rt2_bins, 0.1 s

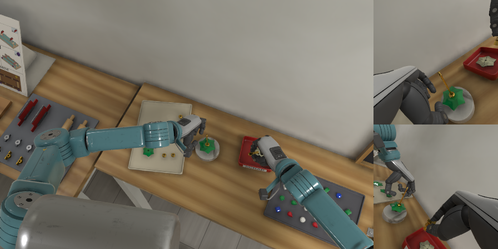R 490 -93 1021, 11 41 -91, 75 56 34, 0, tips 16 38 124, 16 55 125, 6 45 62. L 485 88 959, 2 -26 -97, -100 2 -2, 13, tips 17 -27 106, 17 -67 108, 7 -43 74. Base. Camera 68 -161 2038, 37 25 -89, 45 -89 -7

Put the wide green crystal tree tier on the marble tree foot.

0 128 128 128 128 128 128 253 128 128 128 128 128 128 128 128 128 124 145 126 129 128 129 180 128 129 128 128 127 128 128 128 128 128 128 128
